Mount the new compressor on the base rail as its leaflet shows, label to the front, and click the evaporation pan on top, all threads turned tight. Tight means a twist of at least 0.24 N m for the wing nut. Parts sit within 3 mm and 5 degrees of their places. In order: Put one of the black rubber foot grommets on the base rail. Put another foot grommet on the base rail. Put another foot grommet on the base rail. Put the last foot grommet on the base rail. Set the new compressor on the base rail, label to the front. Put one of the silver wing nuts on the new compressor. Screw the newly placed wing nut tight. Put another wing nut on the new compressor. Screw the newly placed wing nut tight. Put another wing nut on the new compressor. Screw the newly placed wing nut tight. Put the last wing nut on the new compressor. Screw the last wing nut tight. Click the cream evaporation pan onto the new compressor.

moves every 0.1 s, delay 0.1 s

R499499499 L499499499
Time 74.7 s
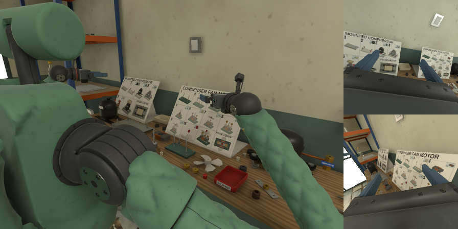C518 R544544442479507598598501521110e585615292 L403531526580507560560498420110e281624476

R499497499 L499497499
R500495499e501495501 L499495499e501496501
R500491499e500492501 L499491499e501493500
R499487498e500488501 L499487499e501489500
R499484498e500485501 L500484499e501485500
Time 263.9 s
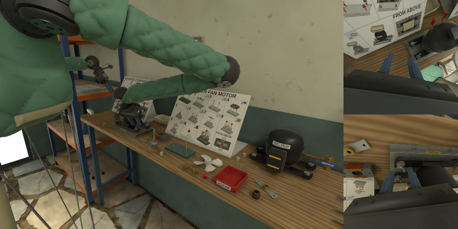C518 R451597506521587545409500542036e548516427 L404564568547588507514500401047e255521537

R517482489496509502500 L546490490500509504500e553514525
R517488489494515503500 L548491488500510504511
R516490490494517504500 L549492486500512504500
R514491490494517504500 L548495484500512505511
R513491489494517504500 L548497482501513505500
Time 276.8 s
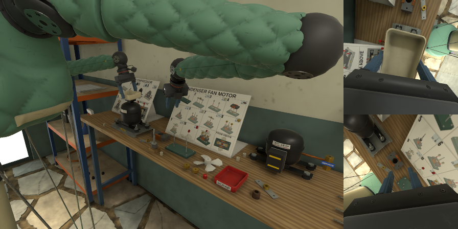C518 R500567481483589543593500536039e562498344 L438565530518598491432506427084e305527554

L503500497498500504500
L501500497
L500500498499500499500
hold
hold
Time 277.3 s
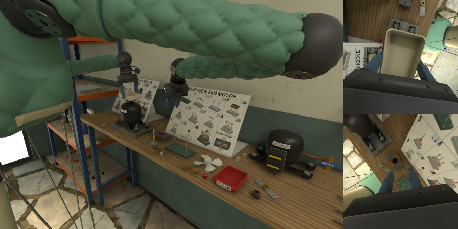C518 R500567481483589543593500536039e562498344 L438565530512599489431500427084e308527555

hold
L500505498
L499509498
L499511498
L499514499
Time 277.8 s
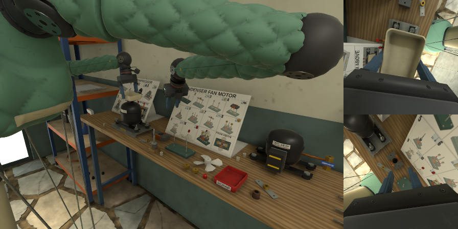C518 R500567480483589543593500536039e562498344 L438566530513598488432500427084e307527554

L500514498
L500514498
hold
hold
L500509498
L499505498
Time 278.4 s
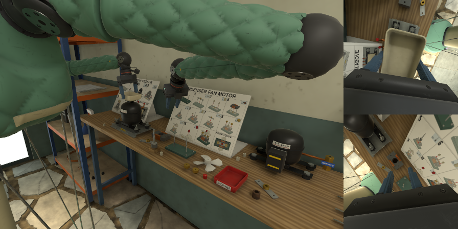C518 R500567480483589543593500536039e562499344 L437566531513599488432500427084e307527554

L499500499
L499496499
hold
L499495499
hold
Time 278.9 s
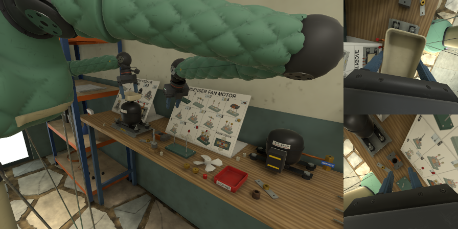C518 R500567481483589543593500536039e562498344 L437566531513599488432500427084e307527554

hold
L499497499
L499498499500500500525
L499499499
hold
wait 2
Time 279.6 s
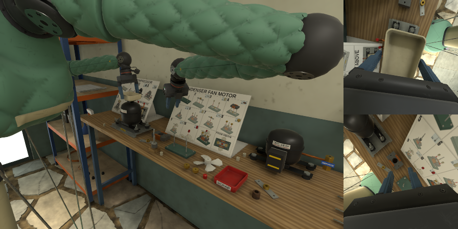C518 R500567480483589543593500536039e562498344 L438566530513599488432500427109e307527554

hold
L498497500
L498489499
L497480498
L493472494
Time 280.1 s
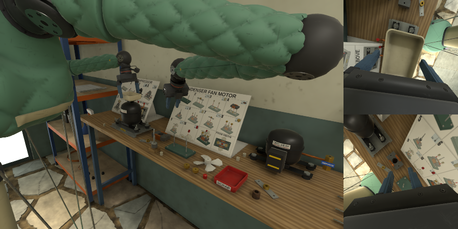C518 R500567481483589543593500536039e562498344 L437562530513599488431500427109e307525555

L487469489
L479469482
L473472477
L469474473
L469475473
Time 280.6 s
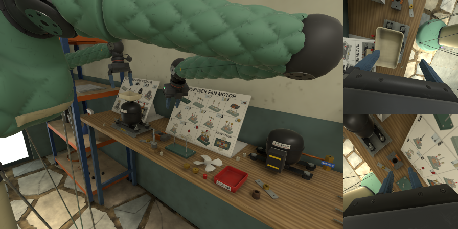C518 R500567481483589543593500536039e562498344 L426546520513599489432501427109e300519556

L471477475
L473478476
L479483481
L485488487
L492494493
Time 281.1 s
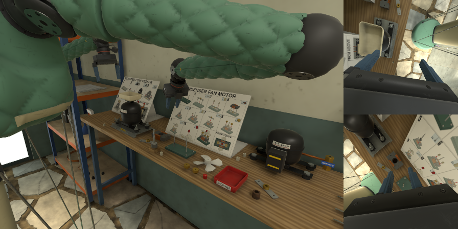C518 R500567481483589543593500536039e562498344 L414536509513599489432501427109e293515556

hold
hold
hold
hold
hold
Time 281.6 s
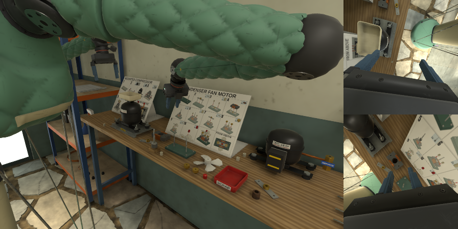C518 R500567481483589543593500536039e562498344 L413536509513599488432500427109e292515556

hold
hold
hold
hold
hold
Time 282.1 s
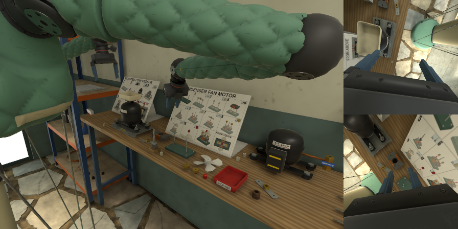C518 R500567481483589543593500536039e562498344 L413536509512599488432500427109e292515556

done
